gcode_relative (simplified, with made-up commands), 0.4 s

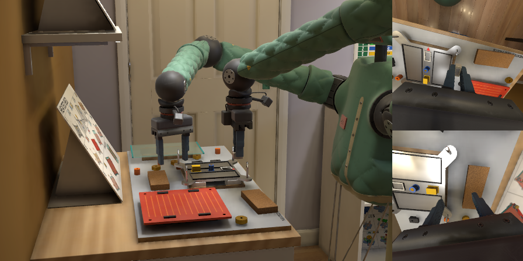R 767 180 80, -1 0 -100, 94 34 -1, 66. L 597 278 118, 0 1 -100, -2 100 1, 13. Base. Camera 900 1602 501, -14 -96 -23, -99 14 -1

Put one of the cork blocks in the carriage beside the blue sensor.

T1 G91 G1 X39.4 Y-7.5 Z-14.3 A-0.4 B-0.3 C-15.9 S65.9
T2 G91 G1 X9.0 Y-71.8 Z-28.2 A0.0 B-0.2 C-0.6 S0.0
